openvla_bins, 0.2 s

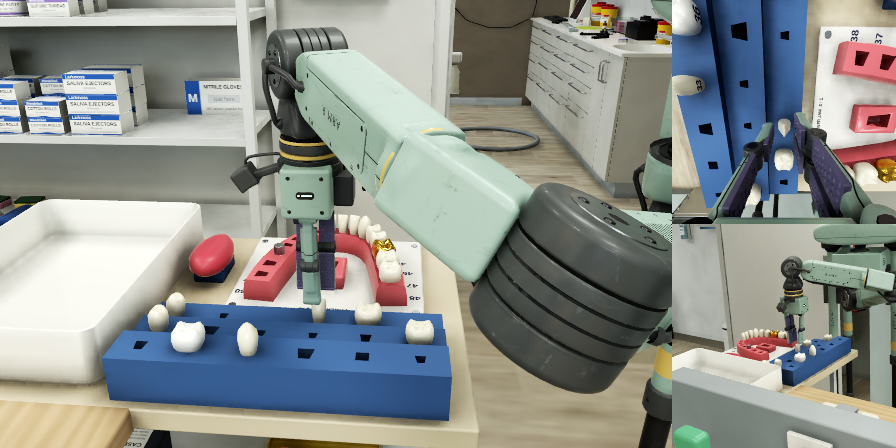R -25 67 705, 1 92 39, 10 -38 92, 24. Base. Camera 402, -1 -92 -38

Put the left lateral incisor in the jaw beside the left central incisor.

127 134 131 128 128 128 50 128 128 128
